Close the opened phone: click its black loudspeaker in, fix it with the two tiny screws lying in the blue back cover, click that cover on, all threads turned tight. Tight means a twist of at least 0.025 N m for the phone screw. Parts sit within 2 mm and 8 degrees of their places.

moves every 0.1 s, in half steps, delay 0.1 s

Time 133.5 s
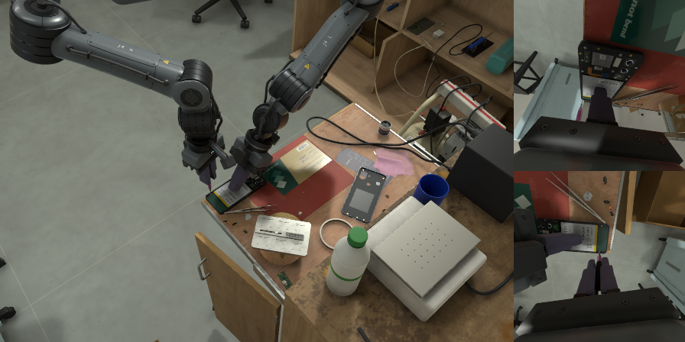C554 R467719403500600499443499418011e401620415 L482733405457582463565500424000e559644479

hold
hold
hold
hold
hold
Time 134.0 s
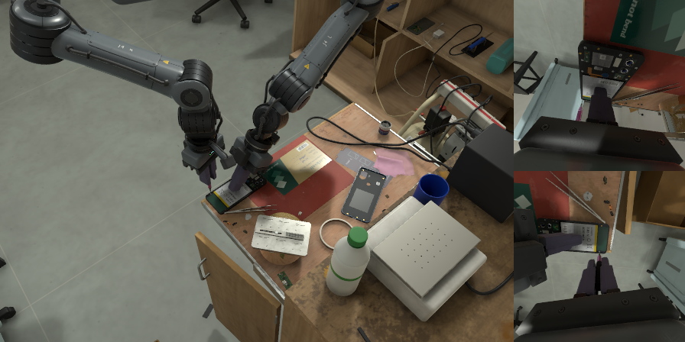C554 R467719403500600499443499418011e401620415 L482733405457582463565500424000e559644479

hold
hold
hold
hold
hold
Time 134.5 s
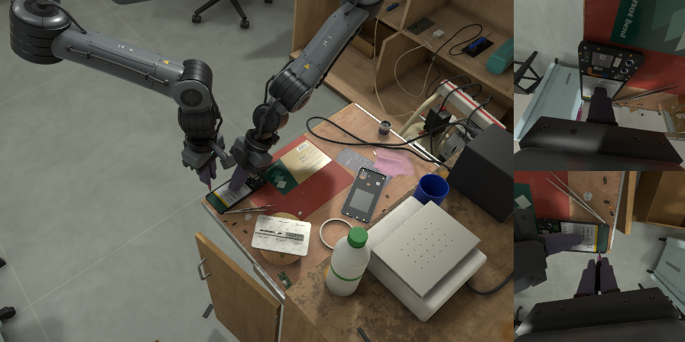C554 R467719403500600499443499418011e401620415 L482733405457582463565500424000e559644479

hold
hold
hold
hold
hold
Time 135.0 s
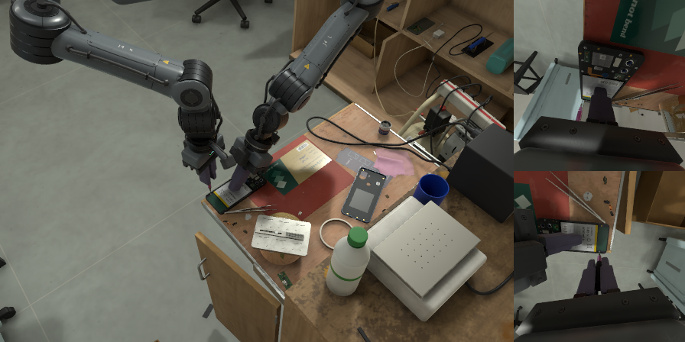C554 R467719403500600499443499418011e401620415 L482733405457582463565500424000e559644479

hold
hold
hold
hold
hold
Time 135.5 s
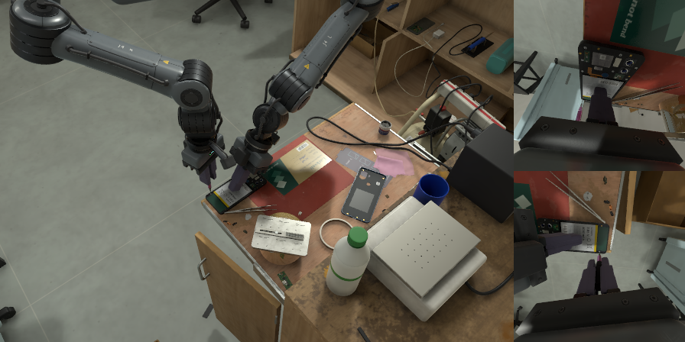C554 R467719403500600499443499418011e401620415 L482733405457582463565500424000e559644479

hold
hold
hold
hold
hold
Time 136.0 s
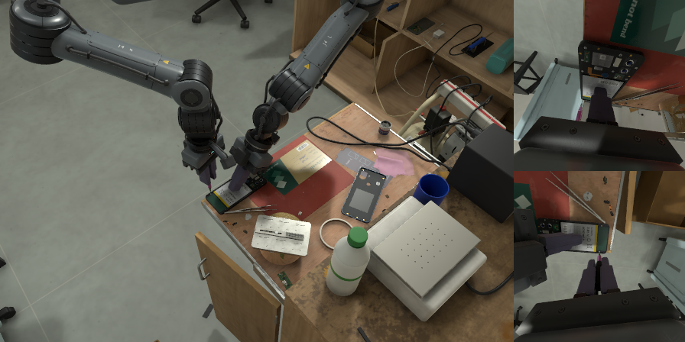C554 R467719403500600499443499418011e401620415 L482733405457582463565500424000e559644479

hold
hold
hold
hold
hold
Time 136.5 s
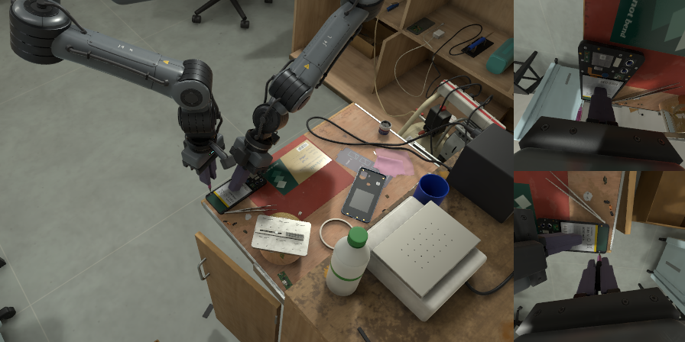C554 R467719403500600499443499418011e401620415 L482733405457582463565500424000e559644479

hold
hold
hold
hold
hold
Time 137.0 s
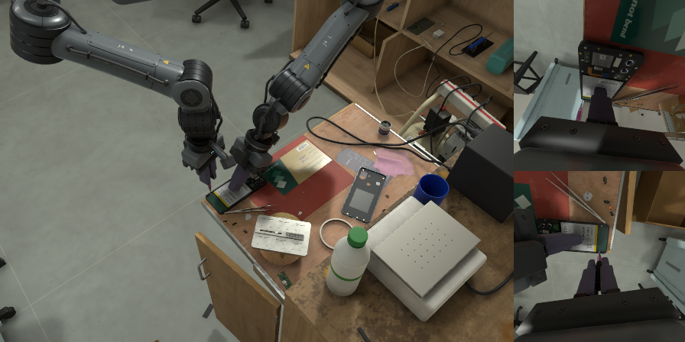C554 R467719403500600499443499418011e401620415 L482733405457582463565500424000e559644479

hold
hold
hold
hold
hold
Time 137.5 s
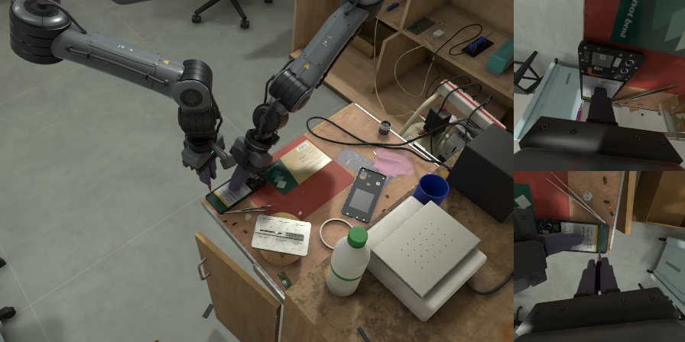C554 R467719403500600499443499418011e401620415 L482733405457582463565500424000e559644479

hold
hold
hold
hold
hold
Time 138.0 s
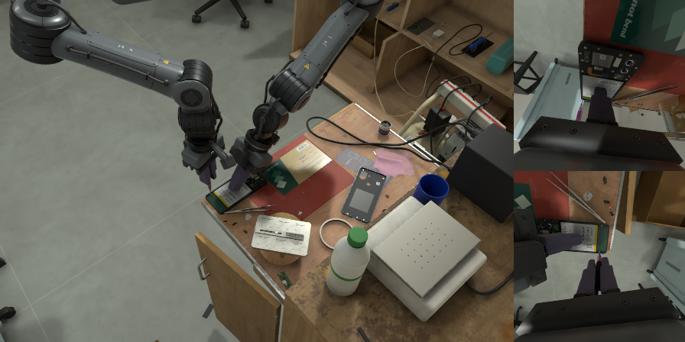C554 R467719403500600499443499418011e401620415 L482733405457582463565500424000e559644479

hold
hold
hold
hold
hold
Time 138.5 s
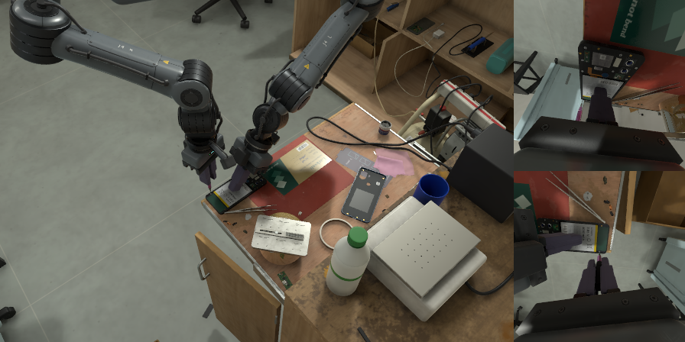C554 R467719403500600499443499418011e401620415 L482733405457582463565500424000e559644479

hold
hold
hold
hold
hold
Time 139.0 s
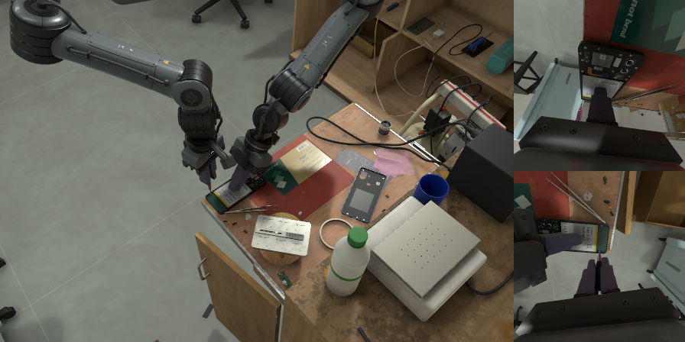C554 R467719403500600499443499418011e401620415 L482733405457582463565500424000e559644479

hold
hold
hold
hold
hold
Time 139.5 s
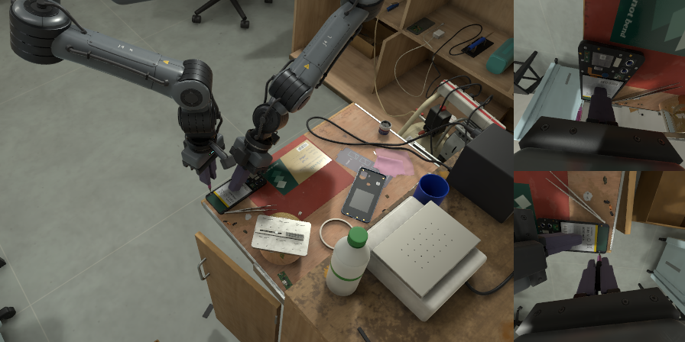C554 R467719403500600499443499418011e401620415 L482733405457582463565500424000e559644479

hold
hold
hold
hold
hold
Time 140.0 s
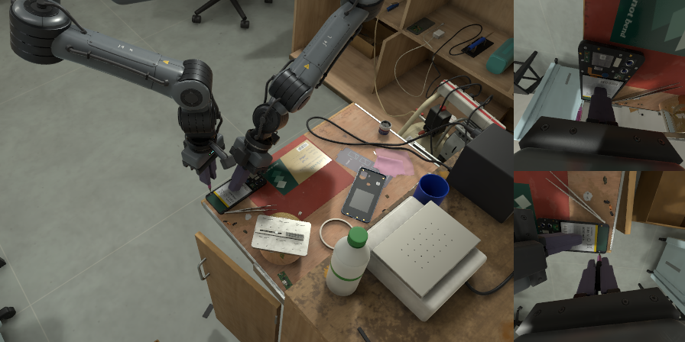C554 R467719403500600499443499418011e401620415 L482733405457582463565500424000e559644479

hold
hold
hold
hold
hold
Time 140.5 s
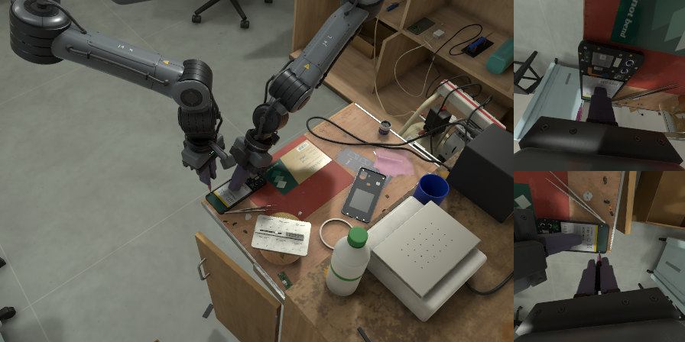C554 R467719403500600499443499418011e401620415 L482733405457582463565500424000e559644479

hold
hold
hold
hold
hold
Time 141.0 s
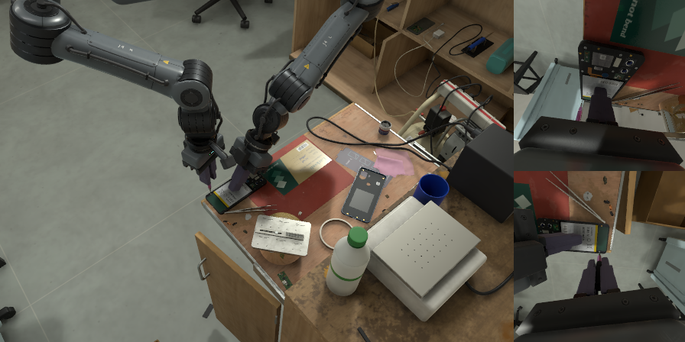C554 R467719403500600499443499418011e401620415 L482733405457582463565500424000e559644479

hold
hold
hold
hold
hold
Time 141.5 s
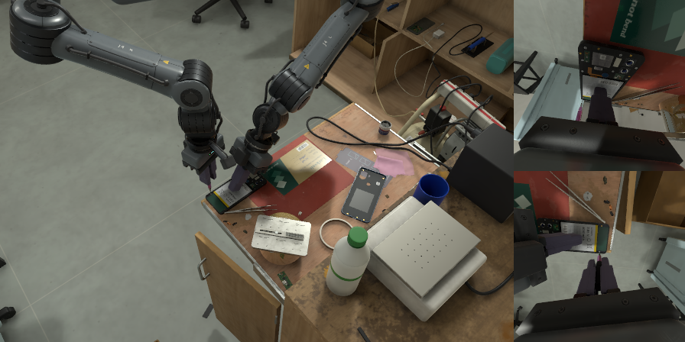C554 R467719403500600499443499418011e401620415 L482733405457582463565500424000e559644479

hold
hold
hold
hold
hold
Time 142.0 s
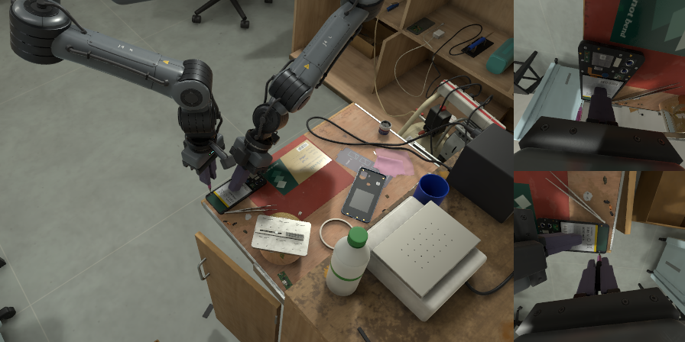C554 R467719403500600499443499418011e401620415 L482733405457582463565500424000e559644479

hold
hold
hold
hold
hold
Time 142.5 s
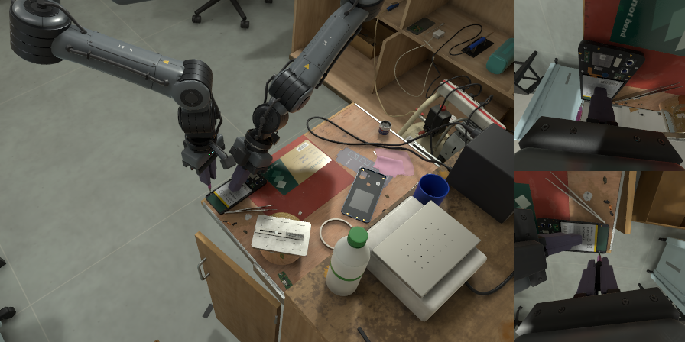C554 R467719403500600499443499418011e401620415 L482733405457582463565500424000e559644479

hold
hold
hold
hold
hold
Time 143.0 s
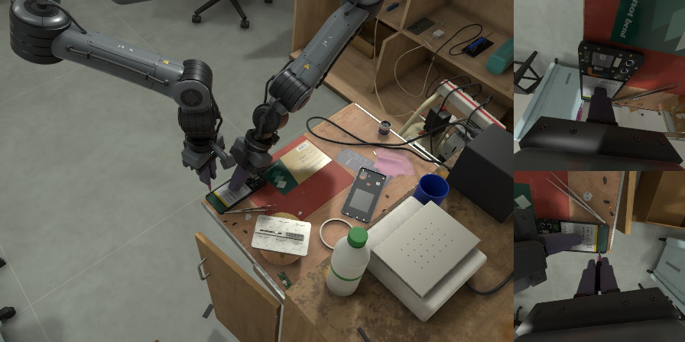C554 R467719403500600499443499418011e401620415 L482733405457582463565500424000e559644479

hold
hold
hold
hold
hold
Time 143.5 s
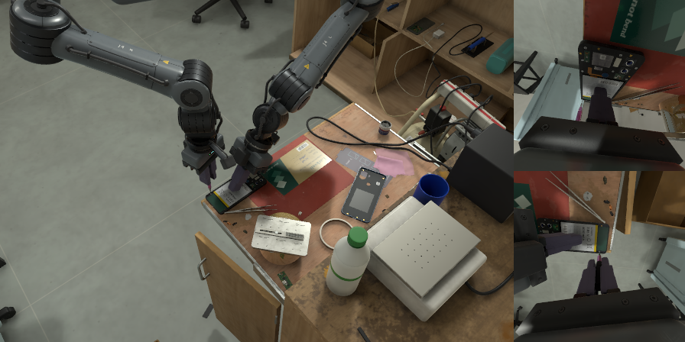C554 R467719403500600499443499418011e401620415 L482733405457582463565500424000e559644479

hold
hold
hold
hold
hold
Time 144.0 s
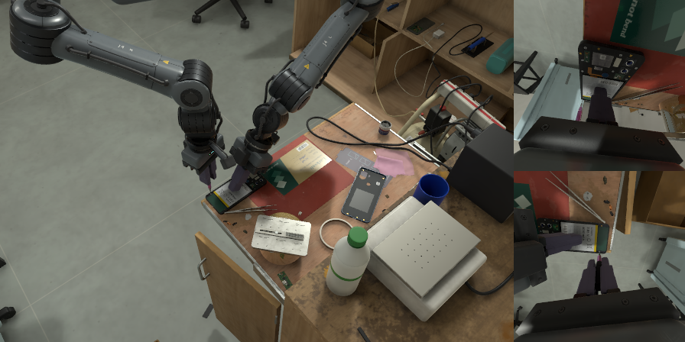C554 R467719403500600499443499418011e401620415 L482733405457582463565500424000e559644479

hold
hold
hold
hold
hold
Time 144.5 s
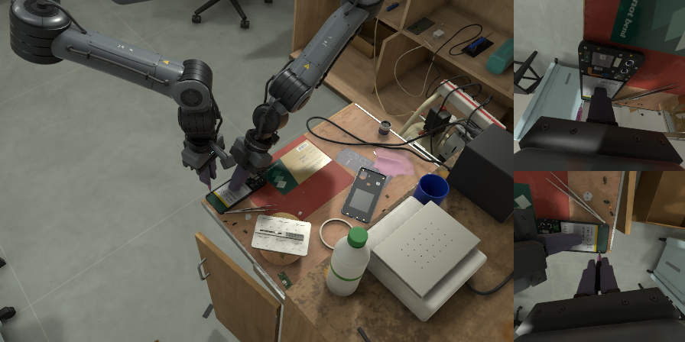C554 R467719403500600499443499418011e401620415 L482733405457582463565500424000e559644479

hold
hold
hold
hold
hold
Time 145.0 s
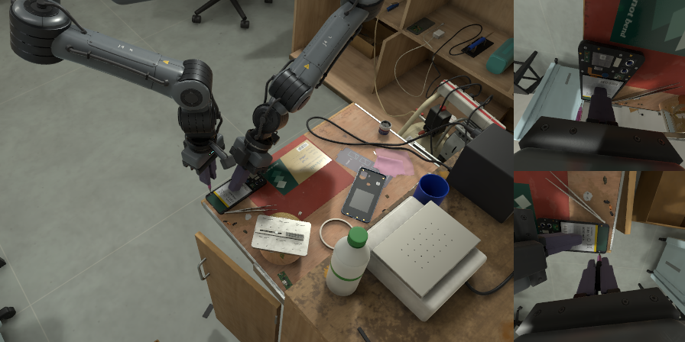C554 R467719403500600499443499418011e401620415 L482733405457582463565500424000e559644479

hold
hold
hold
hold
hold
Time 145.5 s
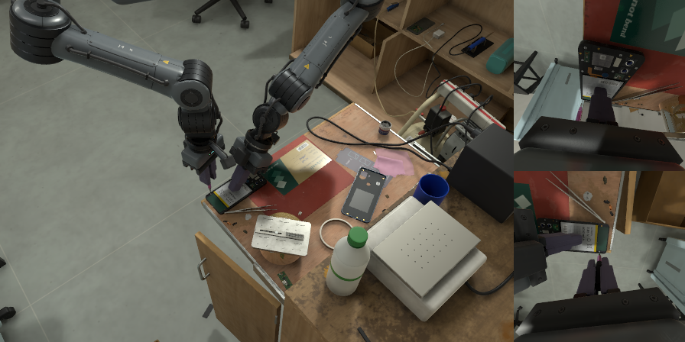C554 R467719403500600499443499418011e401620415 L482733405457582463565500424000e559644479

hold
hold
hold
hold
hold
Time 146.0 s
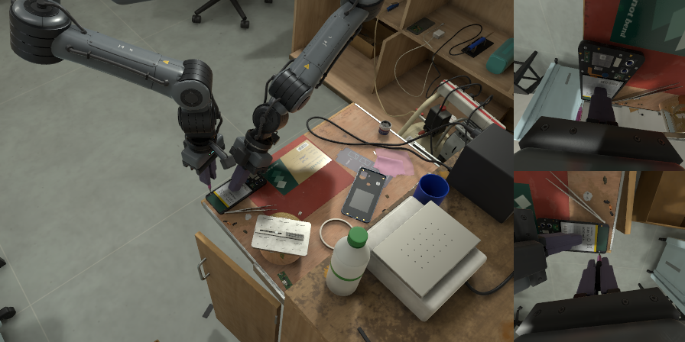C554 R467719403500600499443499418011e401620415 L482733405457582463565500424000e559644479

hold
hold
hold
hold
hold
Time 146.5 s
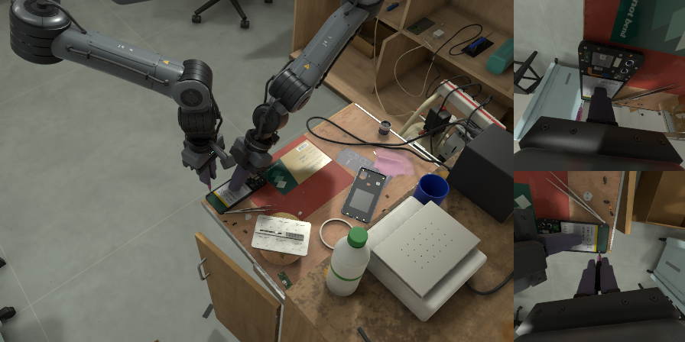C554 R467719403500600499443499418011e401620415 L482733405457582463565500424000e559644479

hold
hold
hold
hold
hold
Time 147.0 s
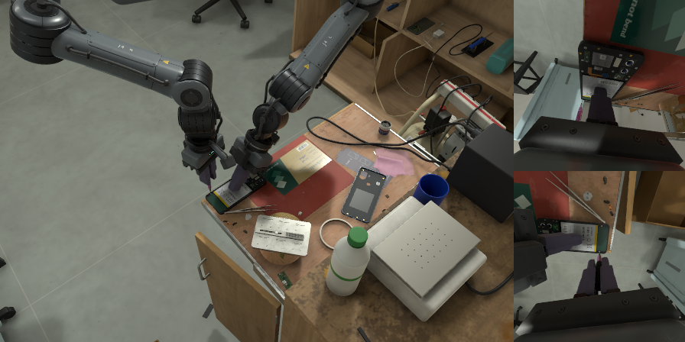C554 R467719403500600499443499418011e401620415 L482733405457582463565500424000e559644479

hold
hold
hold
hold
hold
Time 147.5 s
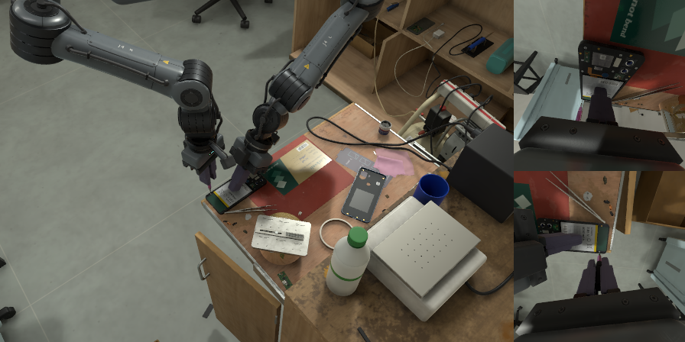C554 R467719403500600499443499418011e401620415 L482733405457582463565500424000e559644479

hold
hold
hold
hold
hold
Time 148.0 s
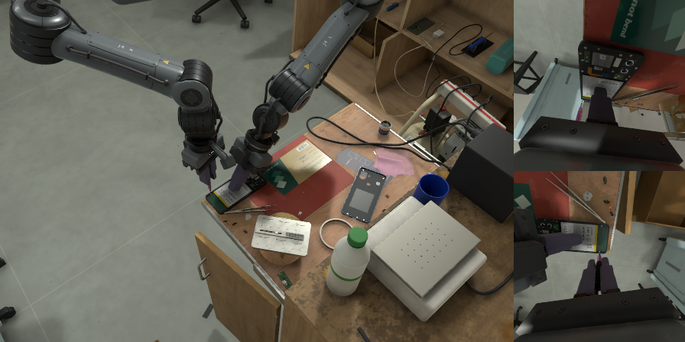C554 R467719403500600499443499418011e401620415 L482733405457582463565500424000e559644479

hold
hold
hold
hold
hold
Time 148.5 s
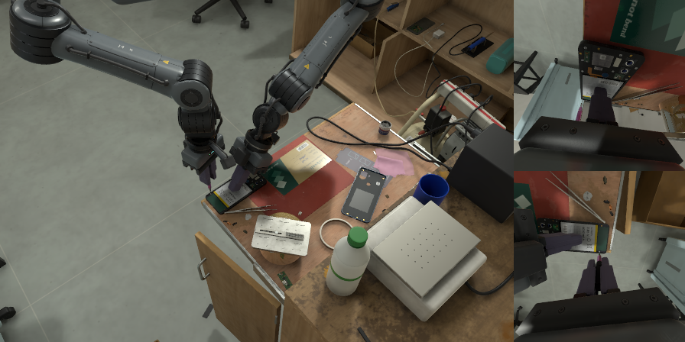C554 R467719403500600499443499418011e401620415 L482733405457582463565500424000e559644479

hold
hold
hold
hold
hold
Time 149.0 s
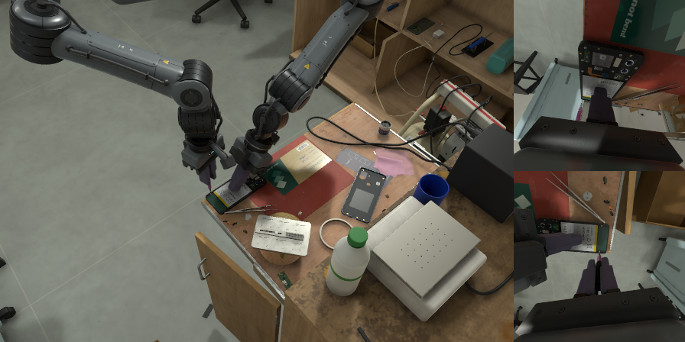C554 R467719403500600499443499418011e401620415 L482733405457582463565500424000e559644479

hold
hold
hold
hold
hold
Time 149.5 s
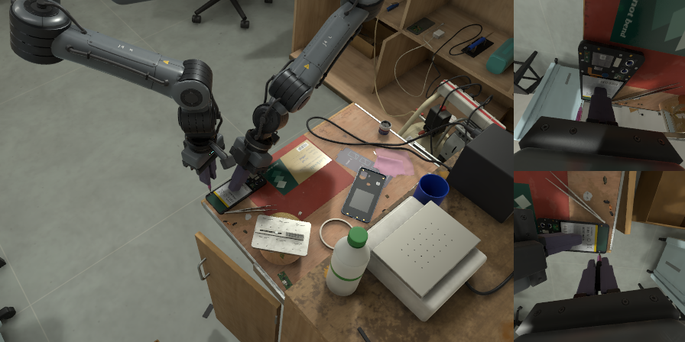C554 R467719403500600499443499418011e401620415 L482733405457582463565500424000e559644479

hold
hold
hold
hold
hold
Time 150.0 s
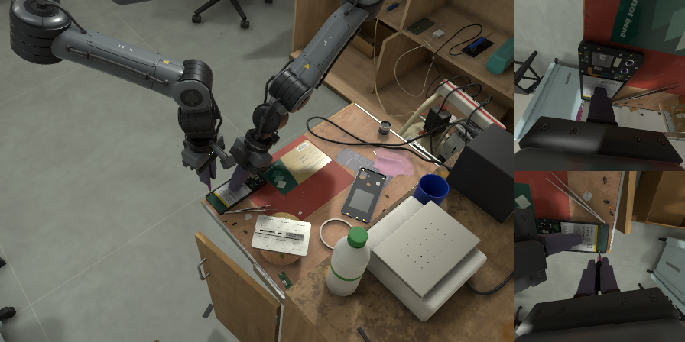C554 R467719403500600499443499418011e401620415 L482733405457582463565500424000e559644479

hold
hold
hold
hold
hold
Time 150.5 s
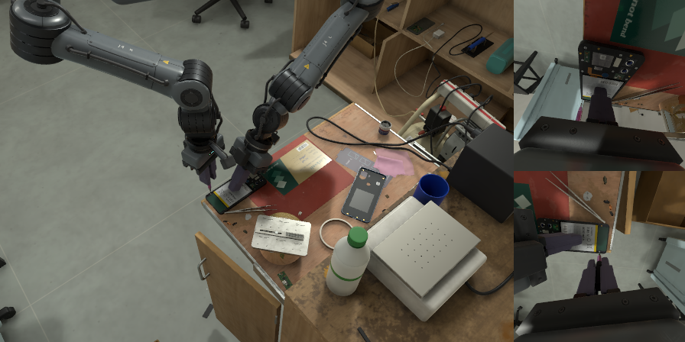C554 R467719403500600499443499418011e401620415 L482733405457582463565500424000e559644479

hold
hold
hold
hold
hold
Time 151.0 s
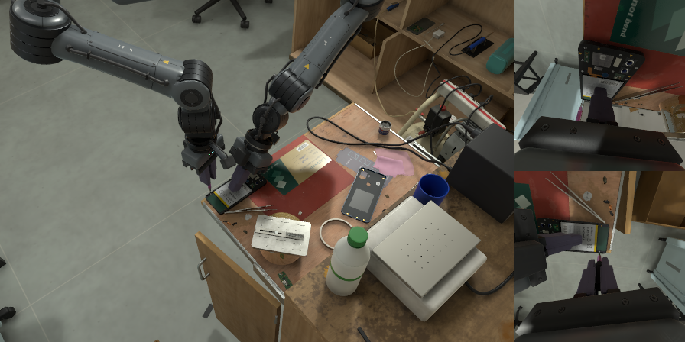C554 R467719403500600499443499418011e401620415 L482733405457582463565500424000e559644479

hold
hold
hold
hold
hold
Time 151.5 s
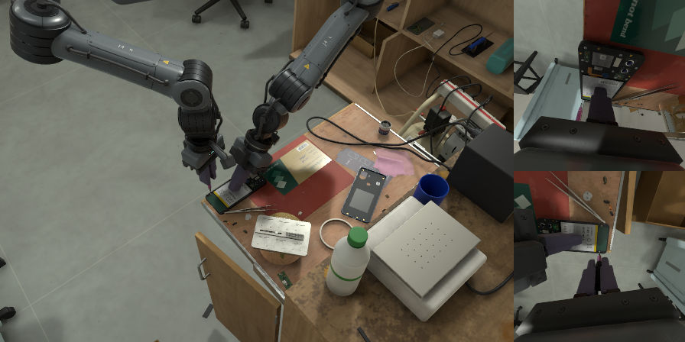C554 R467719403500600499443499418011e401620415 L482733405457582463565500424000e559644479

hold
hold
hold
hold
hold
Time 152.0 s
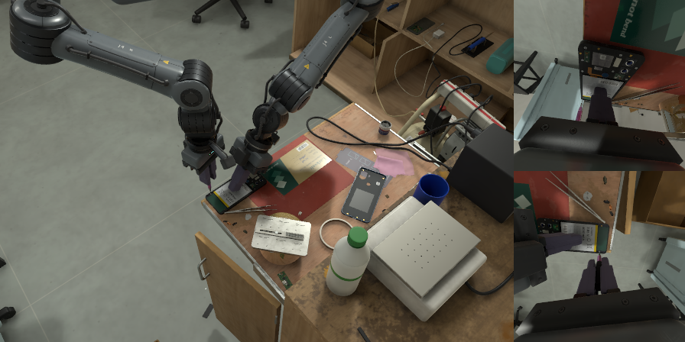C554 R467719403500600499443499418011e401620415 L482733405457582463565500424000e559644479

hold
hold
hold
hold
hold
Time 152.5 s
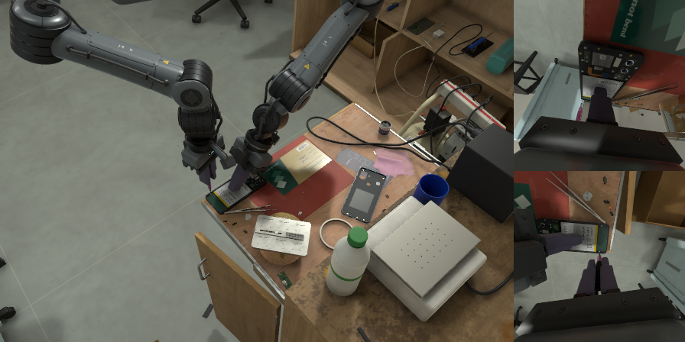C554 R467719403500600499443499418011e401620415 L482733405457582463565500424000e559644479

hold
hold
hold
hold
hold
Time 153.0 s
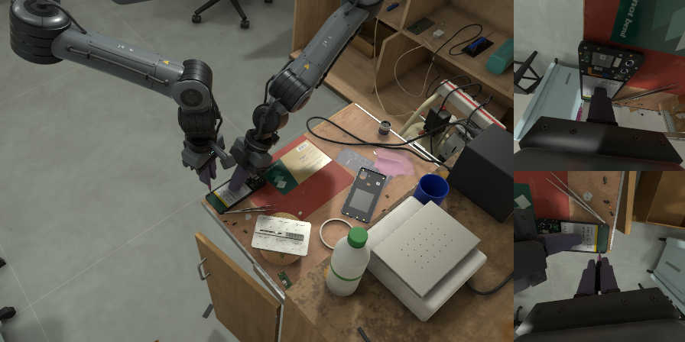C554 R467719403500600499443499418011e401620415 L482733405457582463565500424000e559644479

hold
hold
hold
hold
hold
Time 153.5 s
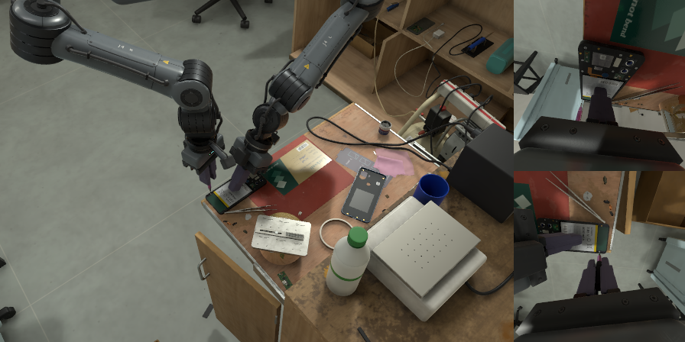C554 R467719403500600499443499418011e401620415 L482733405457582463565500424000e559644479

hold
hold
hold
hold
hold
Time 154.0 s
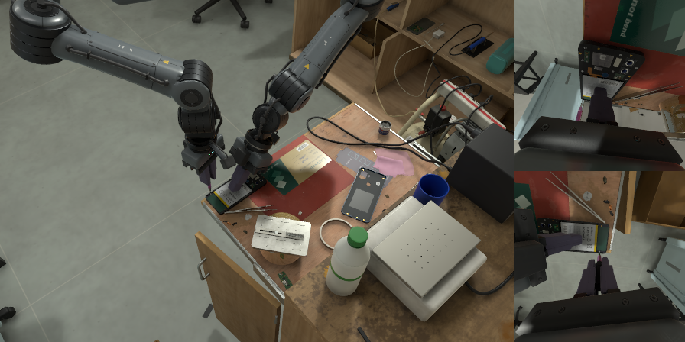C554 R467719403500600499443499418011e401620415 L482733405457582463565500424000e559644479

hold
hold
hold
hold
hold
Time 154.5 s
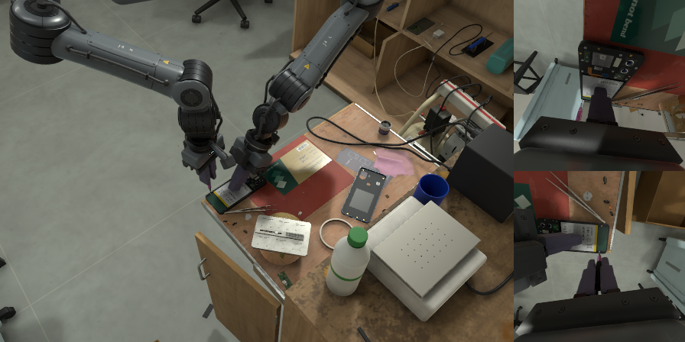C554 R467719403500600499443499418011e401620415 L482733405457582463565500424000e559644479

hold
hold
hold
hold
hold
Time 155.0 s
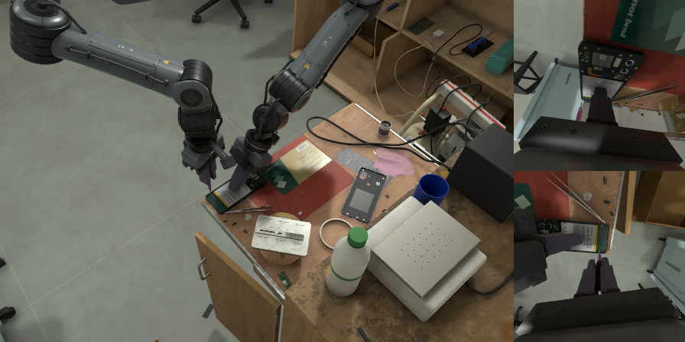C554 R467719403500600499443499418011e401620415 L482733405457582463565500424000e559644479

hold
hold
hold
hold
hold
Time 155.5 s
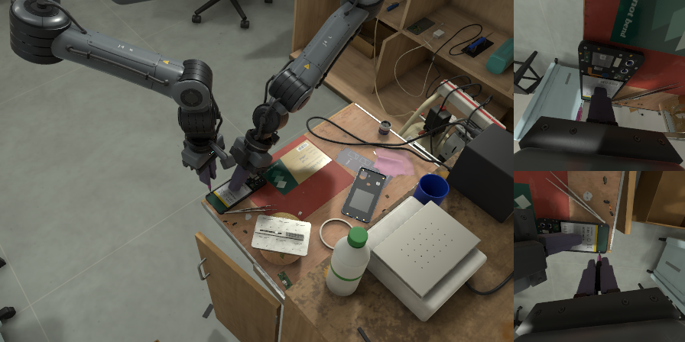C554 R467719403500600499443499418011e401620415 L482733405457582463565500424000e559644479

hold
hold
hold
hold
hold
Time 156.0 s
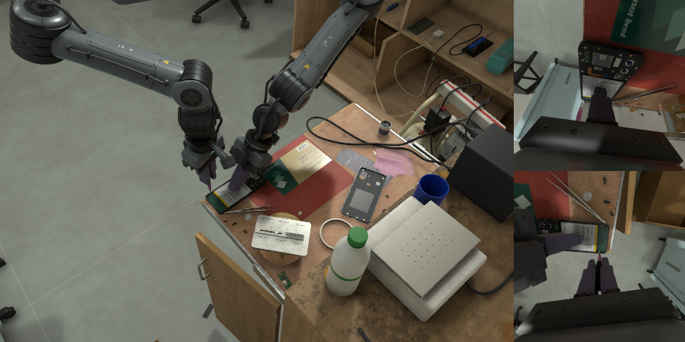C554 R467719403500600499443499418011e401620415 L482733405457582463565500424000e559644479

hold
hold
hold
hold
hold
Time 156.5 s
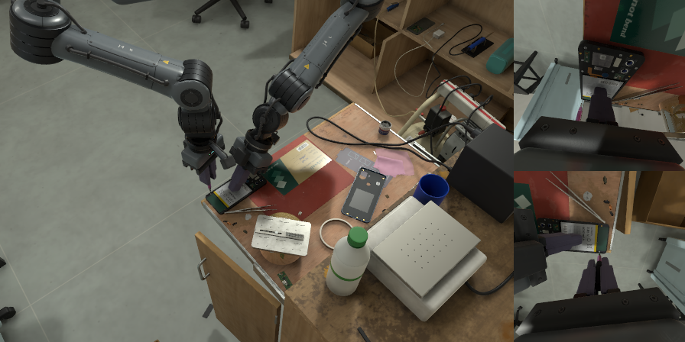C554 R467719403500600499443499418011e401620415 L482733405457582463565500424000e559644479

hold
hold
hold
hold
hold
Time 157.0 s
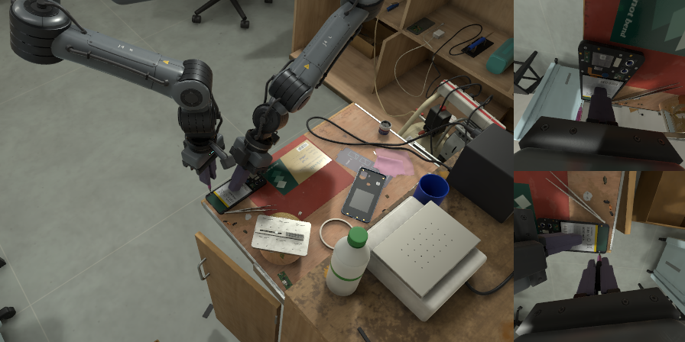C554 R467719403500600499443499418011e401620415 L482733405457582463565500424000e559644479

hold
hold
hold
hold
hold
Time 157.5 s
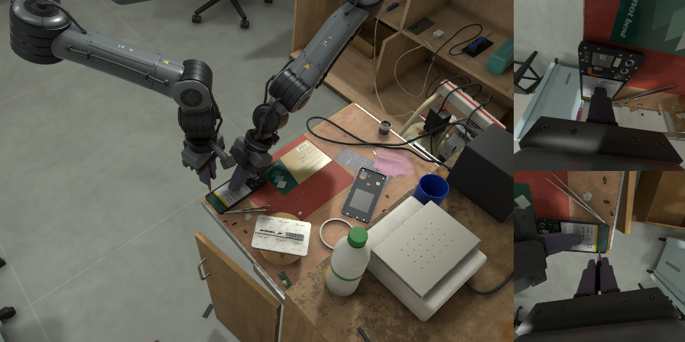C554 R467719403500600499443499418011e401620415 L482733405457582463565500424000e559644479

hold
hold
hold
hold
hold
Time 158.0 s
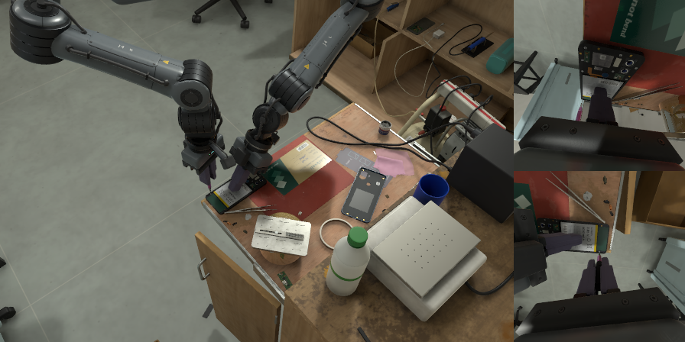C554 R467719403500600499443499418011e401620415 L482733405457582463565500424000e559644479

hold
hold
R500502503
R498494501 L501496502
R497484500 L503486503
R496470495 L508472506
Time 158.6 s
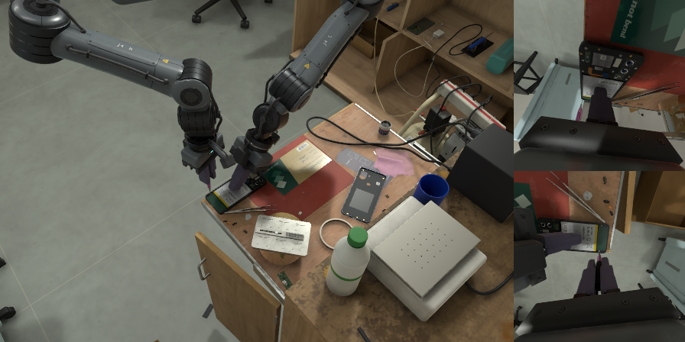C554 R467718403500600499443499418011e401620415 L482733405457582463565500424000e560644479

R492456491 L516462513
R489450491 L521456519e522470520
R489448491e487452500 L522456526504502499500e522466520
R489448491e491444505 L519466544515504493500e515464511
R489452491e488454505 L514476559524506488500e506464498
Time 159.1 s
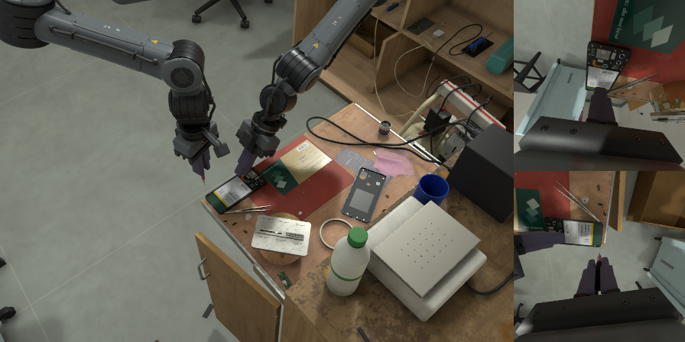C554 R464706401500600499443499418011e397611414 L487722411458584466564501423000e565637484

R492472494 L512482566525508484500
R497490500 L513484568526506481500
L513484565523504478500
L515482564521504475500
L513482562519502473500
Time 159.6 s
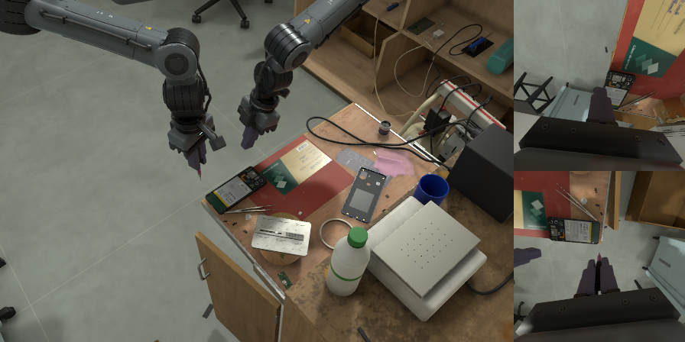C554 R463700400500600499443499418011e396605415 L491716429473595487561507421000e565628482

L514484559517500470500e475466461
L514484556513498468500e468454456
L514484551511498470500e467450458
L510490528507500481500e475468471
L503500510
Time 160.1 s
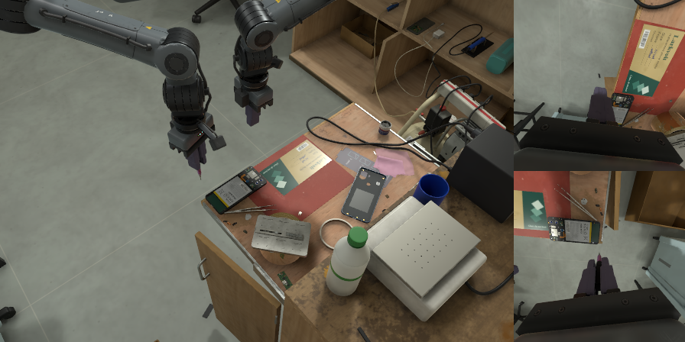C554 R463700400500600499443499418011e396604415 L495712444499600499563500422000e558618473

hold
hold
hold
hold
hold
R504516502500514500500
